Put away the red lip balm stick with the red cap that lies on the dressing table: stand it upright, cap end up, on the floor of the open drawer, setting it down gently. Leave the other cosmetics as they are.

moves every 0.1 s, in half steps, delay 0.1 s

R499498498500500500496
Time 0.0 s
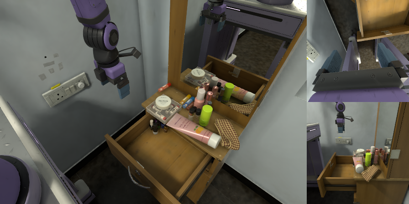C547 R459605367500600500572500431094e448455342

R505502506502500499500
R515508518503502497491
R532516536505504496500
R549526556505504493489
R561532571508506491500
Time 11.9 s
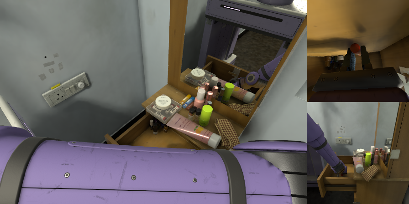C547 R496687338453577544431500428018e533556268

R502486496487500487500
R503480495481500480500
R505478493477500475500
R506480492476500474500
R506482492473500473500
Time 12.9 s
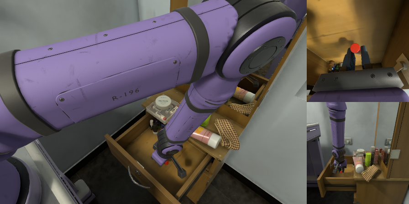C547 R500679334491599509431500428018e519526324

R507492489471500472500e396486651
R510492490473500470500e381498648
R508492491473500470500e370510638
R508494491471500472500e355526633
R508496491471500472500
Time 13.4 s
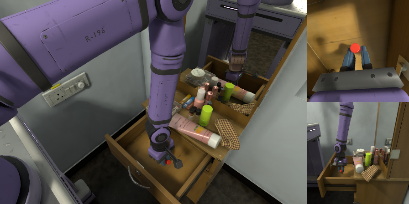C547 R502677332517597484431500428018e488526360

R506498492474500472500
R505500491476500474500
R504500489474500475500
R504500492475500476500
R503502495477500475500
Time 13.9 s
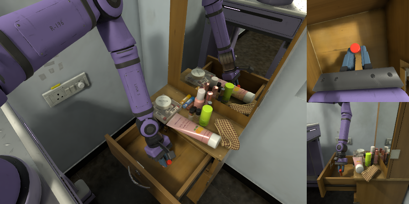C547 R504677330539584462431500428018e442546382

R505506493477498475500e301642504
R505506496479498478500e333636480
R503508495482500481500e367622465
R502508496487500485500e412590466
R500510497e458552478
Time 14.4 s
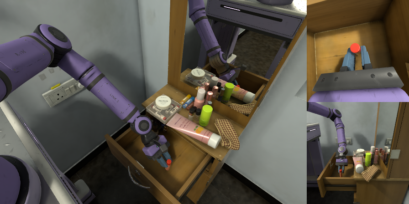C547 R505678329554567449431500428018e403578378

R499508498e487522490
R499506498e497510497
R499502498500500500500e502504499
Re502502499
hold
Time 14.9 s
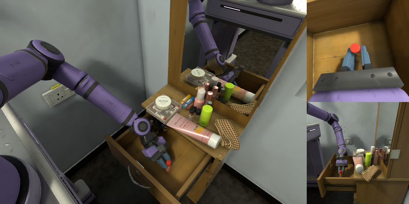C547 R505680329555565448431500428018e401581377

hold
hold
hold
R503500497
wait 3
R500500497500500500524
hold
hold
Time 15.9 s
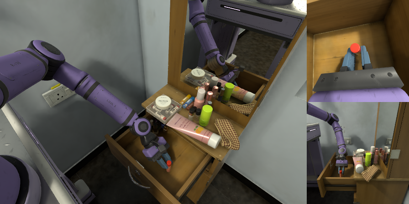C547 R506680329555565448431500428018e401581377

hold
hold
hold
hold
hold
R498494501500500500503
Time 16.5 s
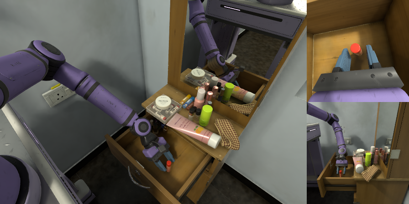C547 R506680328555565447431500428042e401581377

R497484503
R494470505500500500510
R489454509
R485436513500500500512
R482422515
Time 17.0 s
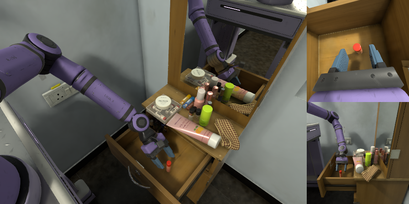C547 R504671331555565448431500428067e398572379

R480416517500500500512
R478410518
R478408518500500500511
R482412515
R483426514499500498504
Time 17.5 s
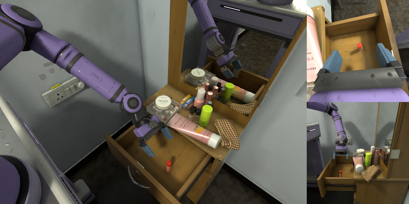C547 R498645336555565448431500427094e390551381

R489452509
R495474504
R500488500
R499496498
hold
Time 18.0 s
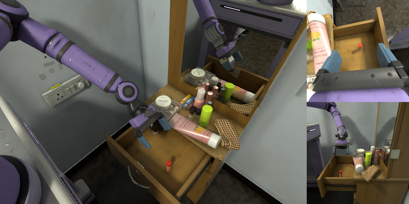C547 R497640337556564448431500427094e386547381

hold
hold
hold
hold
hold
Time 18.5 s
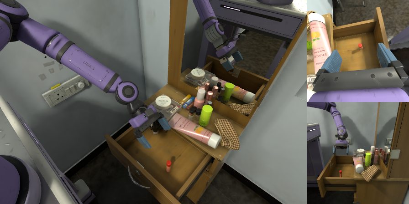C547 R497640337556564448431500427094e386547381

hold
hold
hold
hold
hold
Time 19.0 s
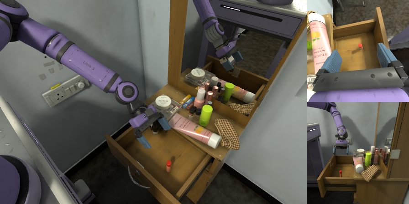C547 R497640337556564448431500427094e386547381

done
